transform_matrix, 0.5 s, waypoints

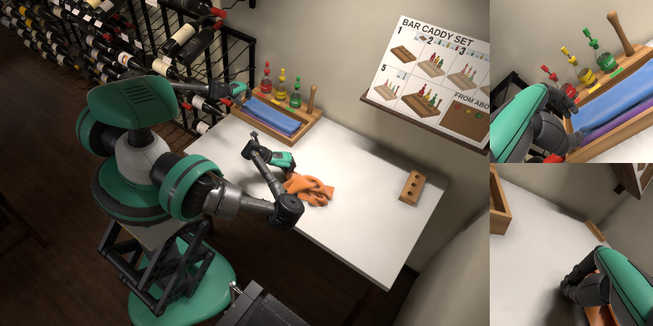R 513 -247 30, 21 -21 -95, 66 -69 30, 0, tips 14 41 124, 23 45 124, 5 52 126, -10 43 57, -22 41 51. L 642 89 144, 32 -1 -95, -95 3 -32, 28, tips 15 -25 124, 23 -69 126, 6 -69 125, -10 -40 66, -21 -39 60. Base. Camera -306 -697 1169, 49 41 -77, 63 -78 -1
right matrix: 0.719 0.663 0.209 0.513 0.696 -0.686 -0.213 -0.247 0.002 0.298 -0.955 0.030; gripper: 0.000; thumb: 0.014 0.041 0.124; index: 0.023 0.045 0.124; middle: 0.005 0.052 0.126; ring: -0.010 0.043 0.057; little: -0.022 0.041 0.051
left matrix: -0.032 -0.946 0.324 0.642 -0.999 0.031 -0.009 0.089 -0.001 -0.324 -0.946 0.144; gripper: 0.028; thumb: 0.015 -0.025 0.124; index: 0.023 -0.069 0.126; middle: 0.006 -0.069 0.125; ring: -0.010 -0.040 0.066; little: -0.021 -0.039 0.060
base: 0.000 0.000 0.000

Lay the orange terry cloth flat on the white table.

right matrix: 0.718 0.664 0.209 0.513 0.696 -0.686 -0.213 -0.248 0.002 0.298 -0.955 0.030; gripper: 0.032; thumb: 0.015 0.023 0.125; index: 0.024 0.070 0.125; middle: 0.006 0.071 0.125; ring: -0.010 0.040 0.066; little: -0.021 0.039 0.058
left matrix: -0.032 -0.946 0.324 0.642 -0.999 0.031 -0.009 0.089 -0.002 -0.324 -0.946 0.144; gripper: 0.031; index: 0.023 -0.070 0.126; little: -0.021 -0.039 0.059
